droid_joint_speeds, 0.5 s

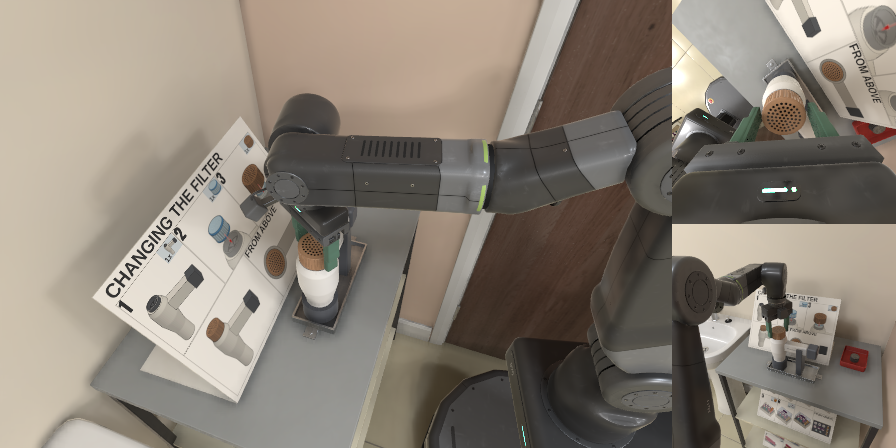R joints 4 28 66 0 86 132, 572 -97 1033, 0 0 -100, 70 -71 0, 67. Torso joints 350. Base. Camera 488 311 1558, 8 -66 -75, -99 -10 -2

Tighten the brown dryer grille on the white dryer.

[0.00, 0.00, -0.01, -0.01, 0.01, -1.74, 0.39, 0.000, 0.000, 0.000, 0.000]
